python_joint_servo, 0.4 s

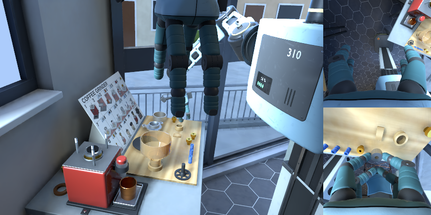R joints 51 111 -97 114 -92 59 -78, 171 -505 112, -25 4 -97, -18 -98 0, 18, tips 19 -18 130, 19 17 130, -19 7 127, -19 -7 127. L joints 142 42 -109 106 -50 97 -30, 382 151 506, 0 0 -100, 0 -100 0, 112, tips 19 66 131, 19 -66 131, -19 -66 131, -19 66 131. Torso joints 785. Base. Camera 460 435 605, -17 -89 -42, -98 17 3
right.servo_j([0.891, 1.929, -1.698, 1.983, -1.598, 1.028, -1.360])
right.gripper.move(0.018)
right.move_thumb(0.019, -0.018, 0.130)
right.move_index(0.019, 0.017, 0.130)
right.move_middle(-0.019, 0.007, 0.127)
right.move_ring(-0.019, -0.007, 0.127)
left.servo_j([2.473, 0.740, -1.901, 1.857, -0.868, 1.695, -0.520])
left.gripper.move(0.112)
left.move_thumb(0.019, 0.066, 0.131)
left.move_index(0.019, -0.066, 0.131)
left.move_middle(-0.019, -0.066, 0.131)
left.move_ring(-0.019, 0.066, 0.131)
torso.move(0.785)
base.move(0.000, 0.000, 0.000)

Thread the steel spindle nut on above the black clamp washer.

right.servo_j([0.936, 1.729, -1.441, 2.056, -1.723, 1.352, -1.548])
right.gripper.move(0.003)
right.move_thumb(0.019, -0.010, 0.128)
right.move_index(0.019, 0.004, 0.126)
right.move_middle(-0.019, 0.006, 0.127)
right.move_ring(-0.019, -0.006, 0.127)
left.servo_j([2.475, 0.742, -1.900, 1.860, -0.868, 1.695, -0.519])
